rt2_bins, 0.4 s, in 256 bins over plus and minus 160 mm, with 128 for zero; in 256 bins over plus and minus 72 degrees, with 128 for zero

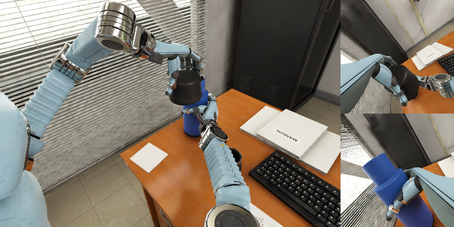R 745 141 142, -20 94 -26, 98 21 1, 101, tips 17 30 128, 25 146 127, 7 148 127, -12 146 122, -28 142 105. L 613 41 339, 0 -1 -100, -99 -14 0, 99, tips 16 -32 127, 25 -148 126, 6 -148 127, -11 -141 122, -28 -140 106. Camera 294 -348 618, 45 66 -61, 78 -61 -9

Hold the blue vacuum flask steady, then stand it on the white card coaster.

0 128 128 128 128 128 128 53 128 134 128 128 123 128 128 125 128 128 129 128 129 127 128 161 167 127 128 129 168 56 128 128 128 128 128 128 128 128 128 128 128 128 128 128 128
